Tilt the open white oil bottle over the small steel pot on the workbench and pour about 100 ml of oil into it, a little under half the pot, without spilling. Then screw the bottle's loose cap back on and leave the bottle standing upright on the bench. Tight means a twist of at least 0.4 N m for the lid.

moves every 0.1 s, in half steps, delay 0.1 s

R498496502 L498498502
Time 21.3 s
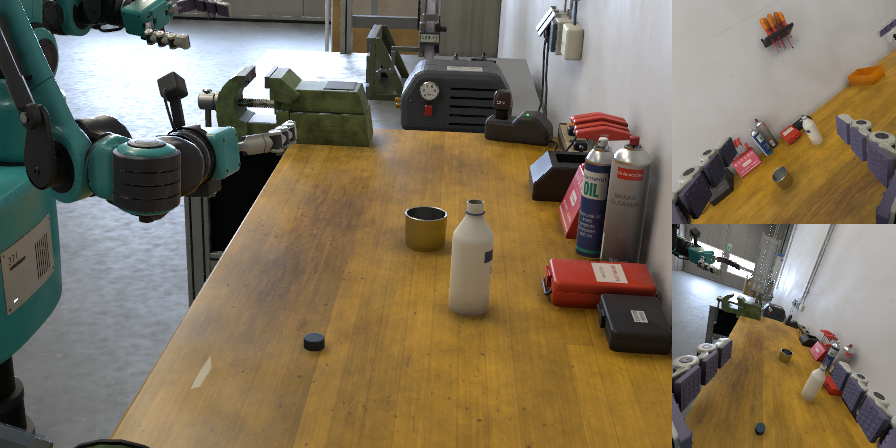C521 R475581540529507595595488472116e402506521 L448569670588507453453531417116e373489647

R498502500 L498502500e500506502
R498516500e502520500 L498516500e500518502
R498536500e504538499 L498534500e503536507
R498554500e507554495 L498554500e506550517
R498562502e507562495 L498562502e509558522
R498564502e507564497 L498564502e507560521
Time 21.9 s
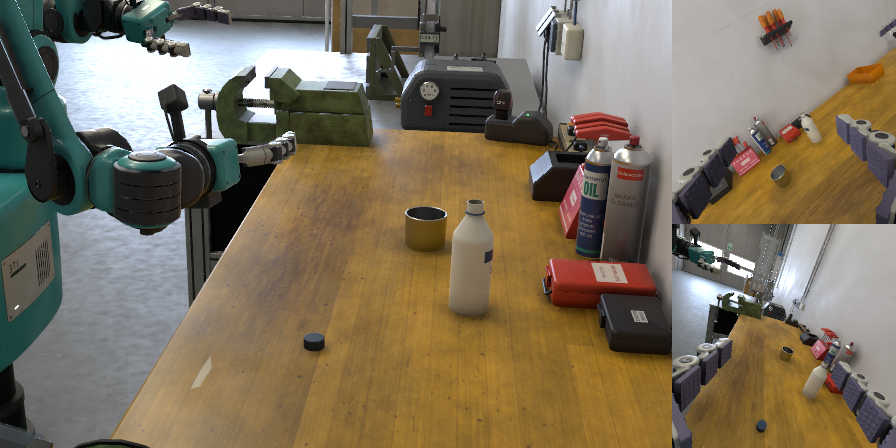C521 R475587540529507595595488471116e403513520 L448575670588507453453531417116e374496649

R498558502e502560498 L498560502e503558510
R498548502e500554502 L496550499e499556494
R498532500e493542507 L498534500e492548475
hold
hold
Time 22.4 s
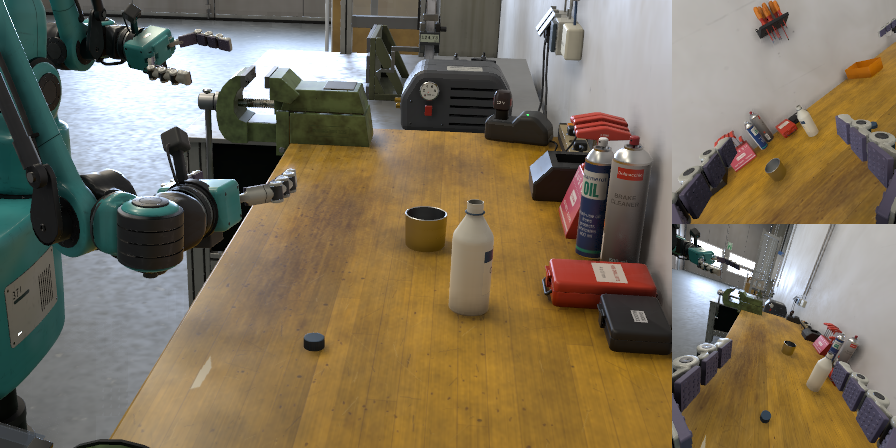C521 R475597540529507595595488471116e403522520 L448585670588507452453531417116e374504649

hold
hold
R500500502 L498498502
R505502507500502500500
R514508516500504502500
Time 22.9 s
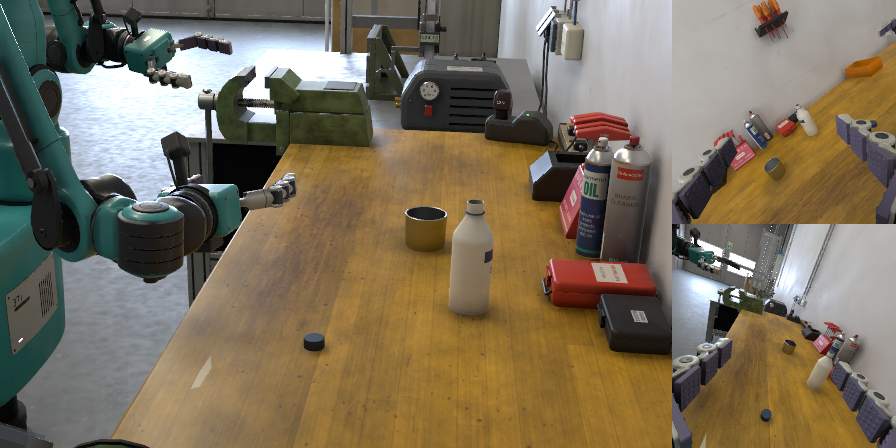C521 R475598540529507595595488471116e402523521 L448586670588507452453531417116e373506646

R534518531500510502500
R554530548497514504500
R576542564497520506500
R590552578497524508500
R599556585497528510500
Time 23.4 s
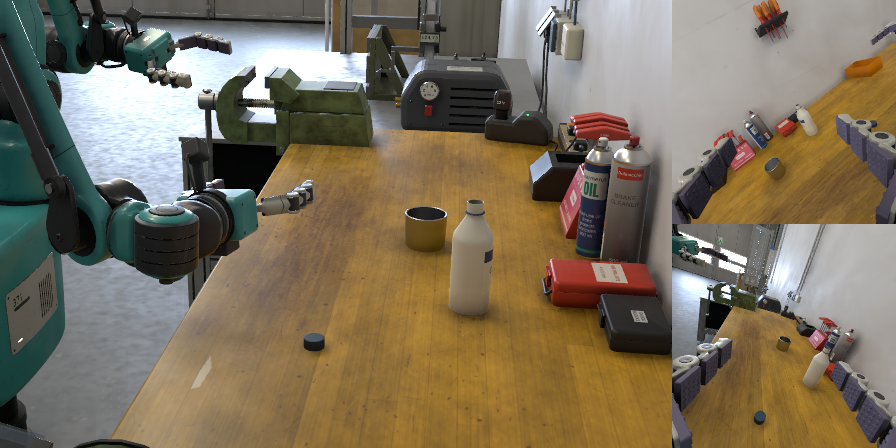C521 R484603548536509593593490464116e408526524 L448586670588507453453531417116e373506646

R602558588495528509500
R602558588495530509500
R602560588495530509500
R604560588497530508500
R604560588497530508500
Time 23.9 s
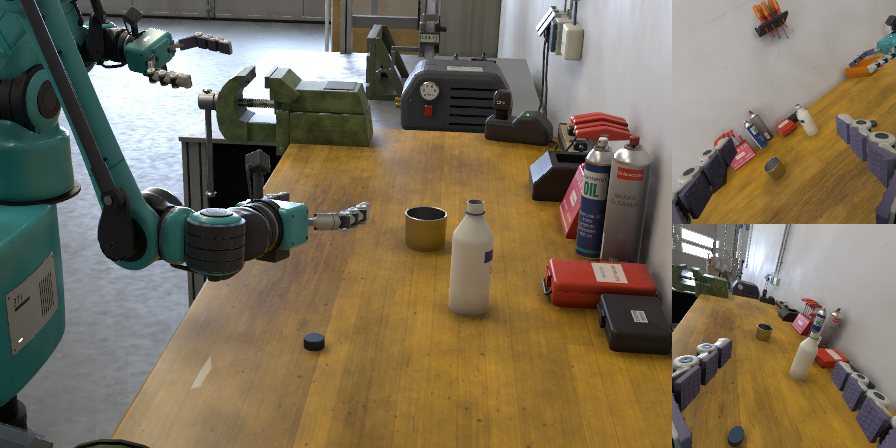C521 R505615565552514584585494448116e419531532 L448586670588507453453531417116e373506646

R605562586495530507500
R603564586495530509500
R601568585495530509500
R599572583497530510500
R596578579497530510500
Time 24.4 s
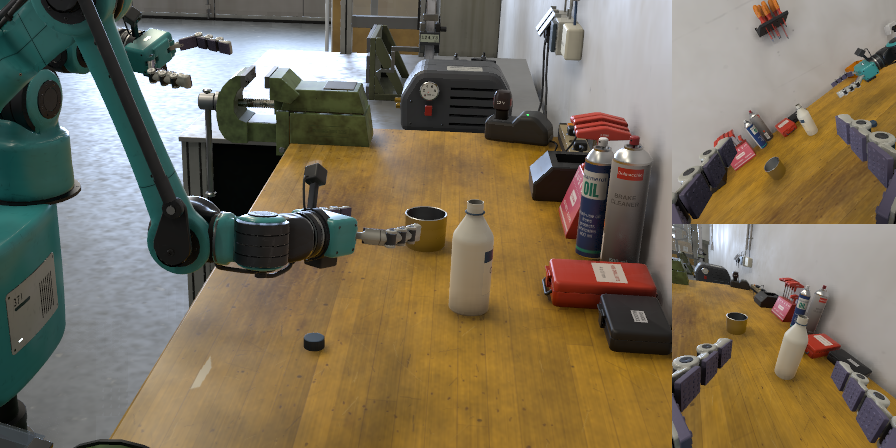C521 R525628582566519573574497433116e430541545 L448586670588507453453531417116e373506646

R590582574497528510500
R580584564495526507500
R565580552495524505500
R545566535497520506500
R529548520
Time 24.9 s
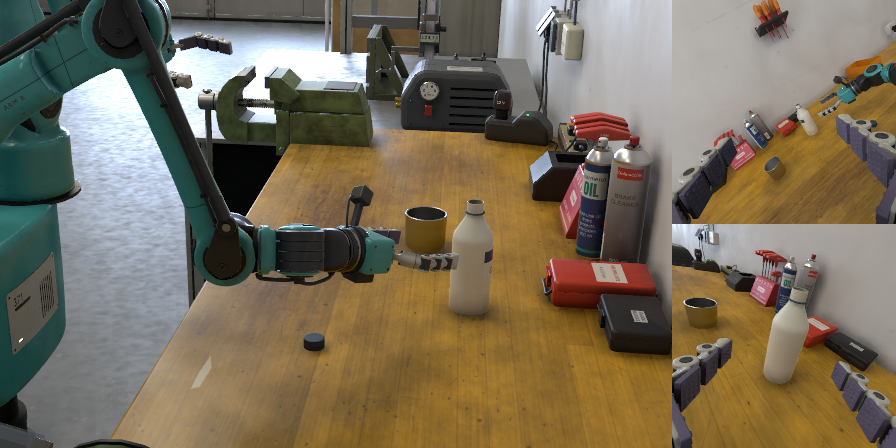C521 R541643595575524561563499422116e438551554 L448586670588507453453530417116e373506646

R513526510
hold
R500502500
R498498498498502500500
hold
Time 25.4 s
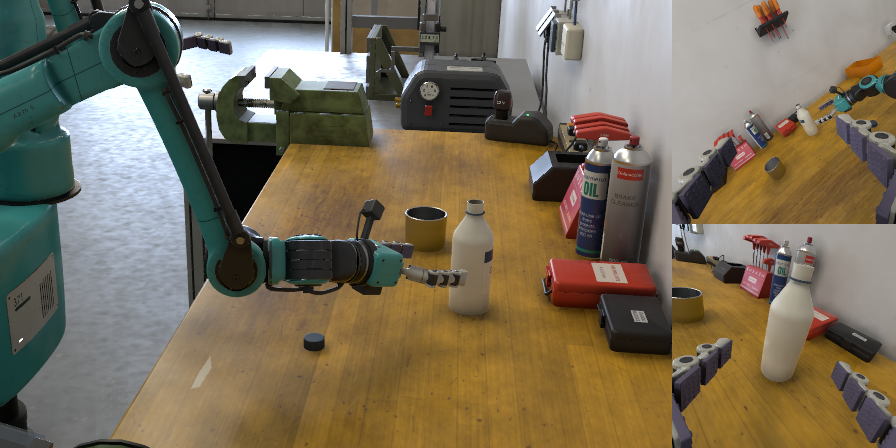C521 R544650598578526557559500419116e440557558 L448586670588507453453530417116e373506646

hold
R498496500
R500496500
R504498503
R511500508
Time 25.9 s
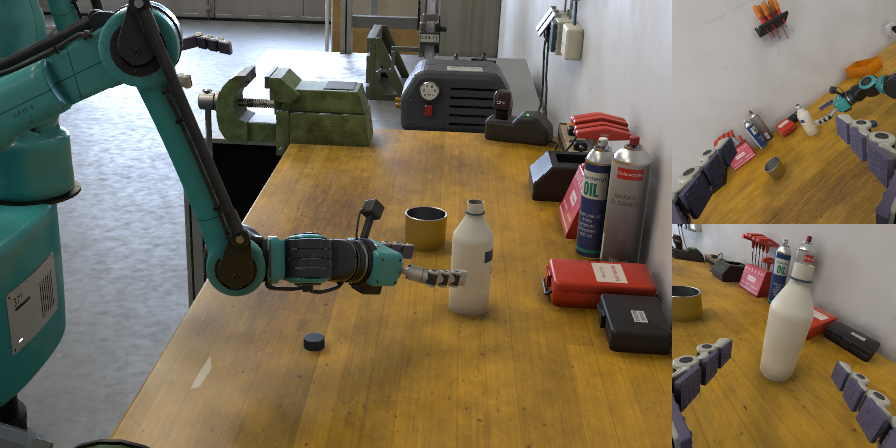C521 R545650598579526556558499419116e440556558 L448586670588507453453530417116e373506646

R524504516502500500500
R537510526
R552514534
R563518541
R563516541
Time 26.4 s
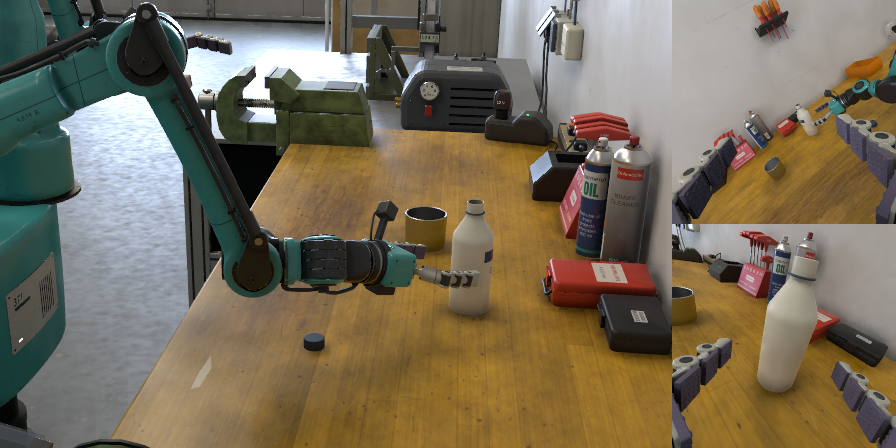C521 R552652603579526556558500419116e442562561 L448586670588507453453530417116e373506646

R555514538500500500469
R540510528
R527506520
R515502510
hold
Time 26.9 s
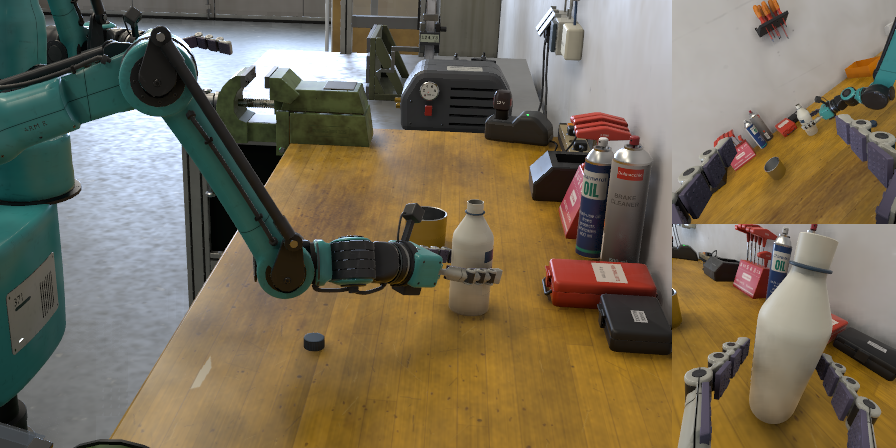C521 R561655609578526556558500419085e444567564 L448586670588507453453530417116e373506646

hold
R498496498500500500465
hold
hold
hold
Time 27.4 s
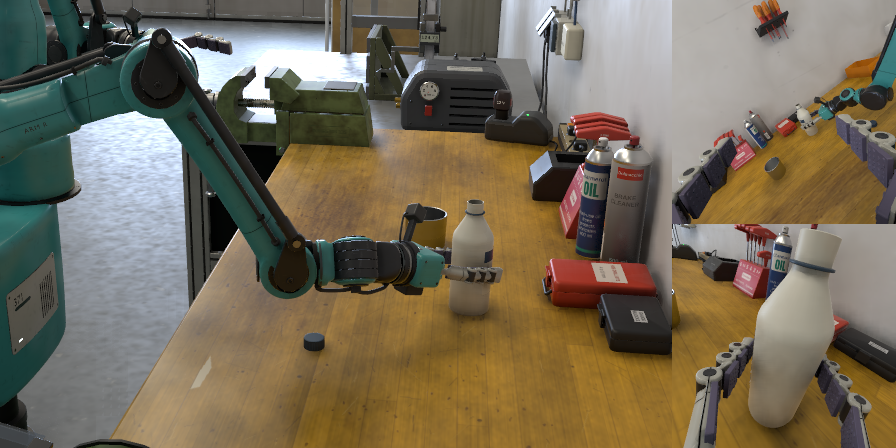C521 R561655609578526556558500419065e444568564 L448586670588507453453530417116e373506646

hold
hold
R498494498
R498484498
R498470498
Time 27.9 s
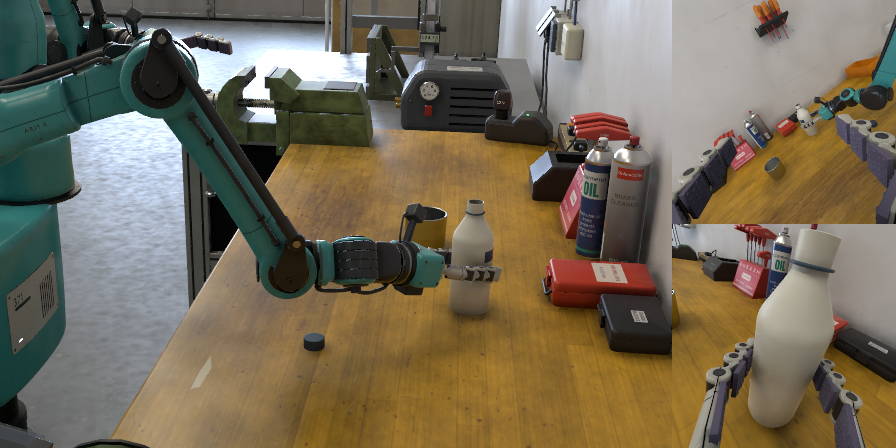C521 R561655609578526556558500419064e444568564 L448586670588507453453530417116e373506646

R498444500
R498424500
R496422499
R496436497
R496458497
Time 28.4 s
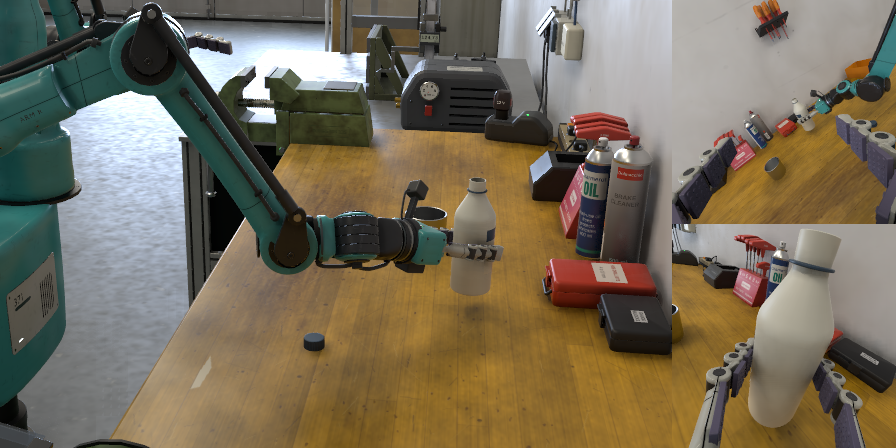C521 R561644609578527556558500419064e441559564 L448586670588507452453530417116e373506646

hold
hold
hold
hold
hold
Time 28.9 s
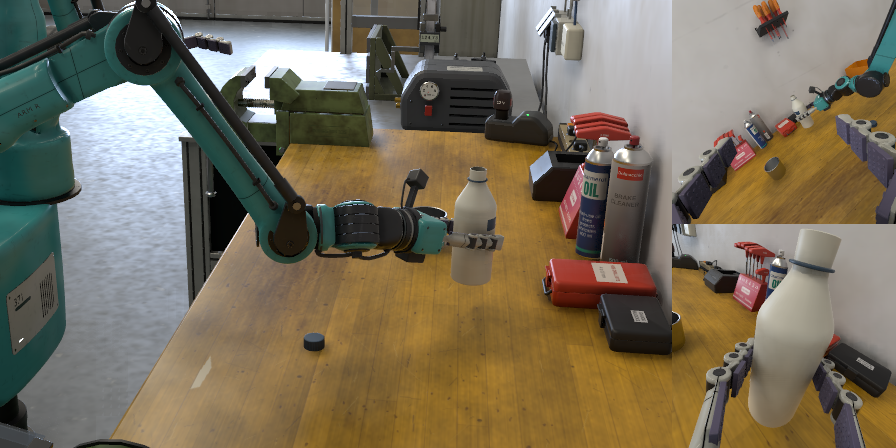C521 R561642609578526556558500419064e440557563 L448586670588507452453530417116e373506646

hold
R498494498
R496492497
hold
R496492497
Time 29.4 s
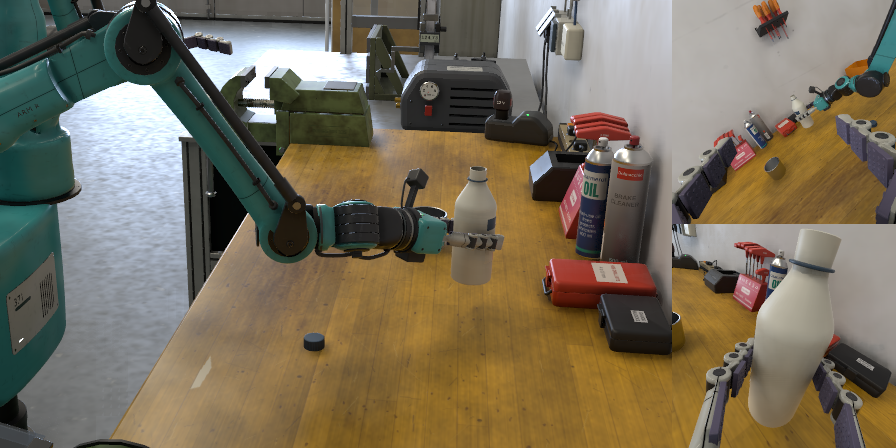C521 R561641609578526556558500419064e440557563 L448586670588507453453530417116e373506646

hold
hold
R497496508 L498498498504500501460
R497496520 L500498498510498503460
R498496544498498498500 L506500499521496509460
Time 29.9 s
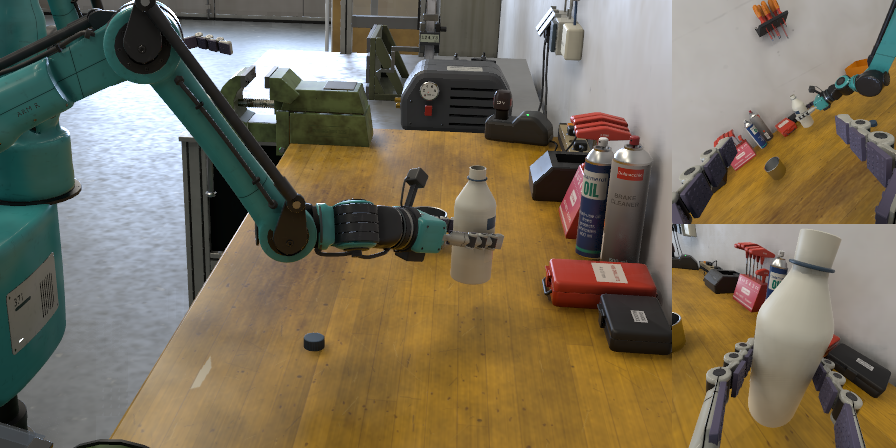C521 R561641610578526556558500419064e440557563 L448586670588508453453531418110e373506646

R500496567493496495500 L512502500531494513461
R500496585479490489500 L516502498542492518500
R499498593466486483500 L518504499547492521500
R499502589456484480500 L514502498542494518500
R499504579453484477500 L506500499529496512500
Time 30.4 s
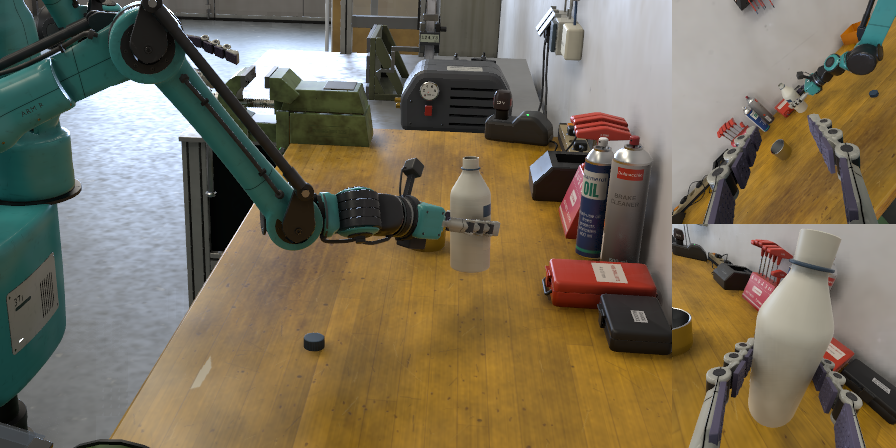C521 R562642625577529557563484424064e439558571 L452588670587529461451546426062e362509622

R498502556464488483500
hold
hold
hold
L497496495
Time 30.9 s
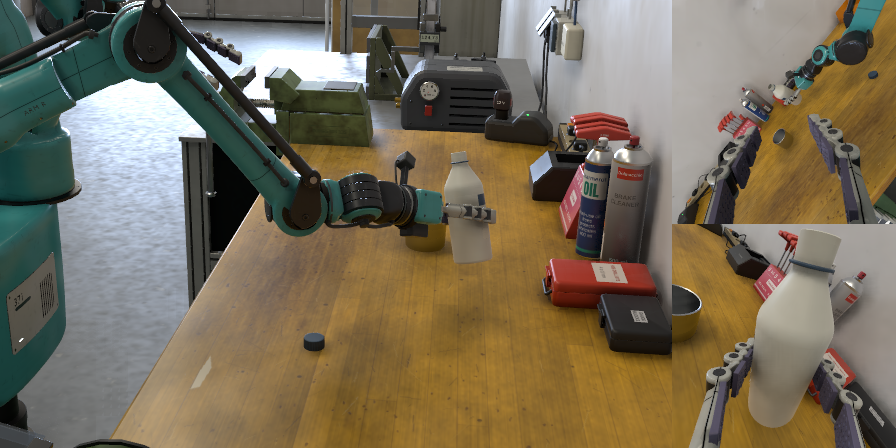C521 R562643633576532556565468431064e438559575 L453588670587534463450549428062e360510617

hold
L498498498
R498496502498498500500 L508502497
R497498504496498499500 L521508495
R497500510490496497500 L546518492506500503500
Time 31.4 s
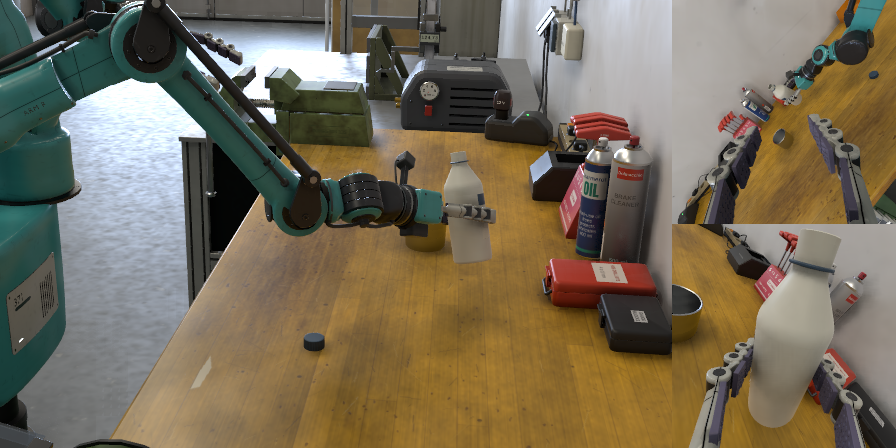C521 R562643633576532557565467431064e438559575 L454588670587534464451549428062e360510619

R498504516486496496500 L566530491513500506500
R498506526481494493500 L574534493529500512500
R497510532475494492500 L570534492542502518500
R498512538469492489500 L560530493553504524500
R496512540467492489500 L553526494559504527500
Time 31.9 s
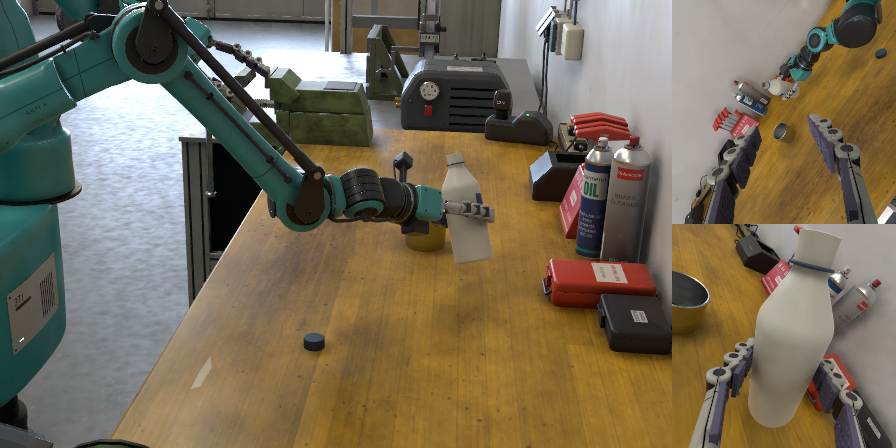C521 R562645637575536555566458438064e438560577 L466595669584545469446555436062e359508625

R497514546465490489500 L549524495558506529500
R497514546463490489500 L549524495558508531500
R499516548463490489500 L549522495556512532500
R497516546464490487500 L551522495556514534500
R498514544465490489500 L551520495554516534500
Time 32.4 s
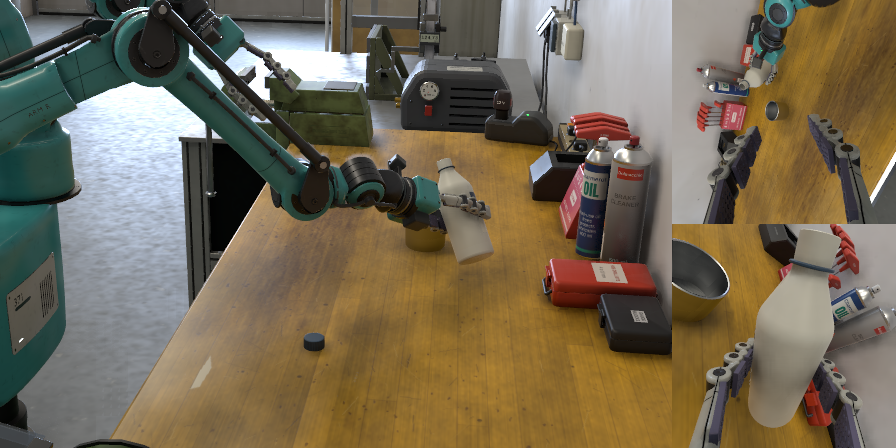C521 R562649647575544550565438457064e437563584 L478601668568572488429561465062e353509631

R496512540467492489500 L549520495551518536500
R497510534473492490500 L547520495547518535500
R498506528477494493500 L543518496541516534500
R497504520483496493500 L533514497532514527500
R498500514488498496500 L523508497523510520500
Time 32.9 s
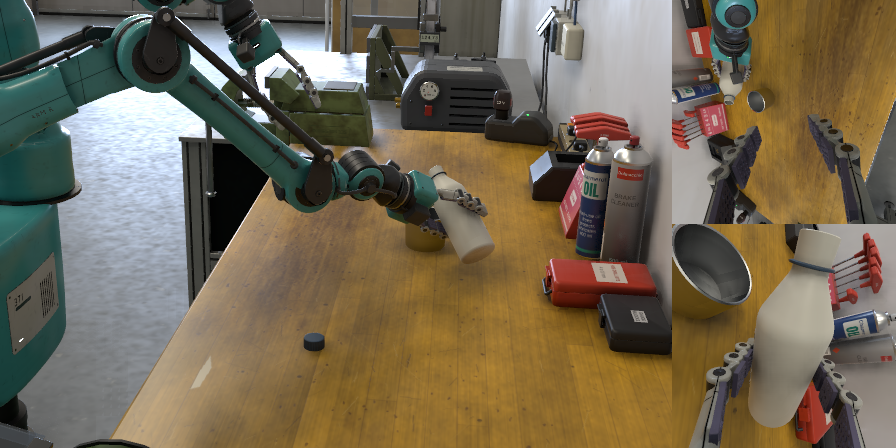C521 R562652654575548546563428472064e436565588 L487606668550586505414551490062e362507638

R497498508494498497500 L510502497
hold
hold
hold
hold
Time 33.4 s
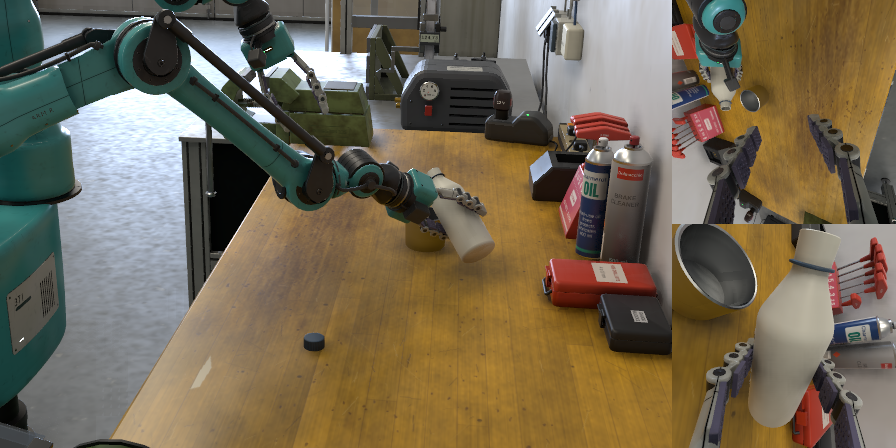C521 R562653655575548545562426475064e436566589 L489607668545589510411545497062e368506640

hold
hold
L494494497
L495492495
hold
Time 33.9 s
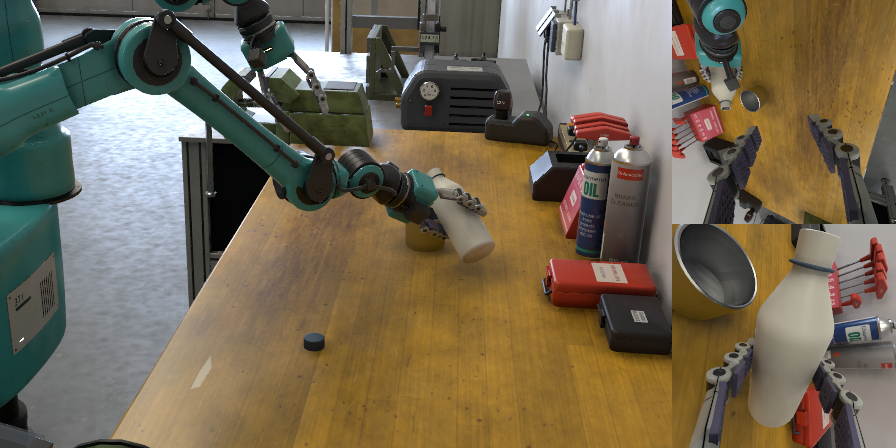C521 R562653655575548545562426475064e436566589 L489607668545589510411545497062e367506640

hold
hold
hold
R501496494493500495500
R504498488485502492500
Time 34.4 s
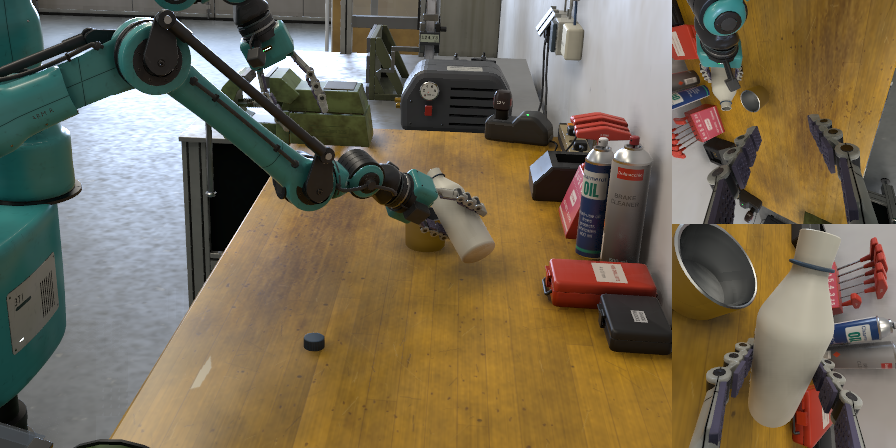C521 R562653655575548545562426475064e436566589 L489606668545589510411545497062e367506640

R506504485474502486500
R507510483464502481500
R504514484459500478500
R504512486455500475500
R501500490457500476500
